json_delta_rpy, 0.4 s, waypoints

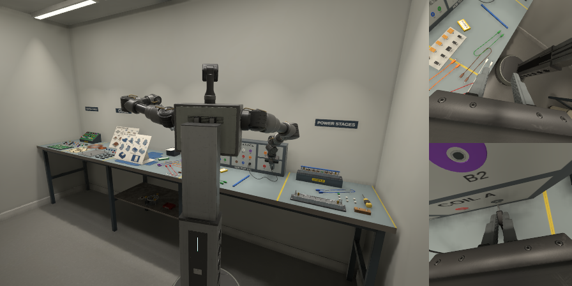R 672 -394 86, 45 -11 -89, -23 -97 0, 11. L 429 401 411, -5 -65 -75, -99 -8 13, 44. Base. Camera -1076 -295 659, 95 22 -21, 23 -97 1

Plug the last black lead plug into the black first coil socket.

{"right": {"position": {"x": 12.3, "y": -2.2, "z": 0.6}, "rotation": {"roll": 0.0, "pitch": -0.1, "yaw": 0.0}, "grip": 0.00}, "left": {"position": {"x": -0.2, "y": 0.0, "z": 0.1}}, "base": {"forward": 0.1, "left": 0.0, "turn_left": 0.0}}
